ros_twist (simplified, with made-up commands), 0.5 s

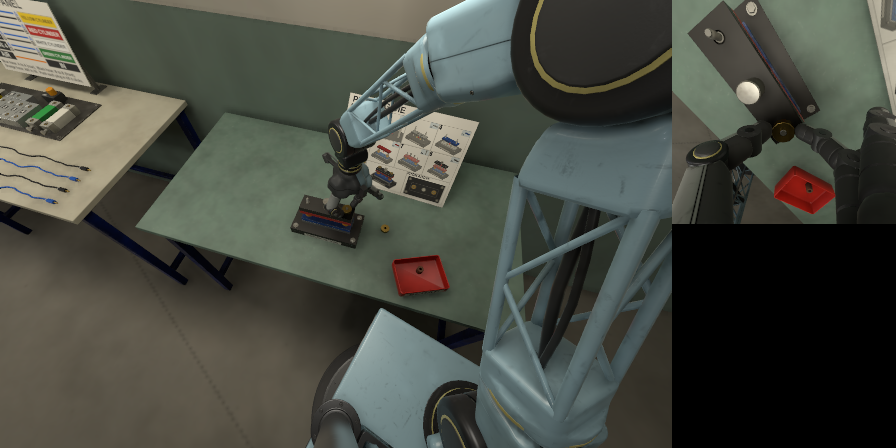R 408 456 144, 0 0 -100, 94 -35 0, 28, tips 0 -27 176, 30 107 171, 0 24 178, -30 107 171. Camera -2 239 822, 43 27 -86, 53 -85 0

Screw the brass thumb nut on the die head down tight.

twist: {linear: {x: -0.001, y: -0.001, z: 0.001}, angular: {x: 0.00, y: -0.01, z: 1.82}}
gripper: {position: 0.035}
thumb: {thumb_x: 0.000, thumb_y: -0.007, thumb_z: 0.000}
index: {index_x: 0.000, index_y: 0.007, index_z: -0.008}
middle: {middle_x: 0.000, middle_y: 0.009, middle_z: 0.002}
ring: {ring_x: 0.000, ring_y: 0.021, ring_z: -0.016}
